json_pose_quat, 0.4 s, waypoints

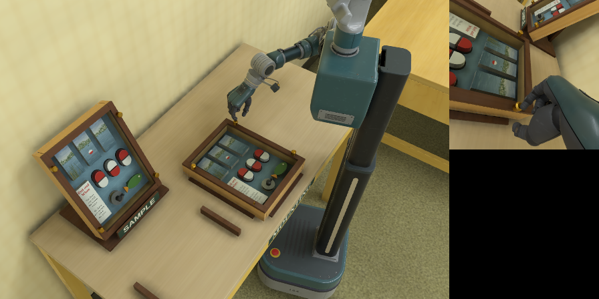R 367 -90 92, 2 2 -100, 64 77 3, 13, tips 15 26 124, 15 64 124, 7 43 74, -10 40 66, -22 39 60. Base. Camera 101 1062 1326, 17 -61 -77, -96 -27 0
{"arm": {"position": [0.367, -0.090, 0.092], "rotation": [0.006, 0.342, 0.940, 0.014], "gripper": 0.013, "thumb": [0.015, 0.026, 0.124], "index": [0.015, 0.064, 0.124], "middle": [0.007, 0.043, 0.074], "ring": [-0.010, 0.040, 0.066], "little": [-0.022, 0.039, 0.060]}, "base": [0.000, 0.000, 0.000]}

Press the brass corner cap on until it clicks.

{"arm": {"position": [0.361, -0.111, 0.110], "rotation": [0.004, 0.354, 0.935, 0.015], "gripper": 0.025, "thumb": [0.015, 0.022, 0.124], "index": [0.014, 0.081, 0.127], "little": [-0.021, 0.039, 0.059]}}
